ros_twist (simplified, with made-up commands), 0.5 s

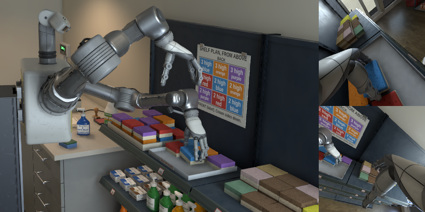R 466 -315 416, 0 0 -100, 100 0 0, 104, tips 9 -10 133, 25 112 135, 7 113 135, -11 113 131. L 638 -29 46, -4 17 -98, -21 96 18, 101, tips 9 8 133, 25 -108 136, 7 -110 136, -11 -109 132. Base. Camera -85 -1800 733, 30 92 -25, 95 -30 3

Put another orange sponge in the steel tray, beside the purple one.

right_twist: {linear: {x: 0.000, y: -0.001, z: 0.000}, angular: {x: 0.00, y: 0.00, z: 0.00}}
right_gripper: {position: 0.104}
right_thumb: {thumb_x: 0.000, thumb_y: 0.000, thumb_z: 0.000}
right_index: {index_x: 0.000, index_y: 0.000, index_z: 0.000}
right_middle: {middle_x: 0.000, middle_y: 0.000, middle_z: 0.000}
right_ring: {ring_x: 0.000, ring_y: 0.000, ring_z: 0.000}
left_twist: {linear: {x: -0.002, y: 0.012, z: 0.032}, angular: {x: 0.00, y: 0.00, z: 0.00}}
left_gripper: {position: 0.103}
left_thumb: {thumb_x: -0.001, thumb_y: 0.005, thumb_z: -0.001}
left_index: {index_x: -0.001, index_y: 0.003, index_z: 0.003}
left_middle: {middle_x: 0.000, middle_y: -0.010, middle_z: -0.002}
left_ring: {ring_x: 0.000, ring_y: -0.011, ring_z: -0.002}
cmd_vel: {linear: {x: 0.000, y: 0.000}, angular: {z: 0.000}}
